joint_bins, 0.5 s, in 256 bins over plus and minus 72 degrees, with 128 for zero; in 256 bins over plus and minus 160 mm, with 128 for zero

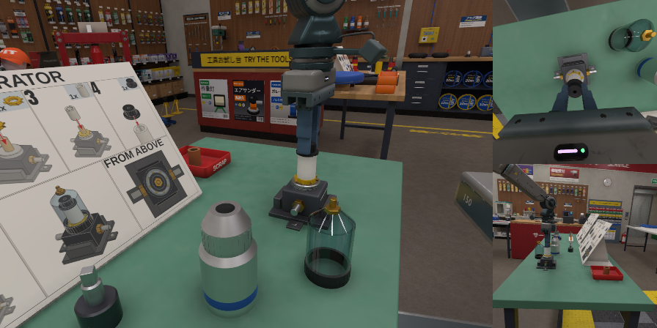R joints 9 21 28 104 -11 58 42, 522 109 930, 0 0 -100, 33 95 0, 24. Torso joints 412. Camera 518 579 1085, 21 -90 -38, -98 -22 -3

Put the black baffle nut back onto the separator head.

113 126 109 128 136 127 225 31 128
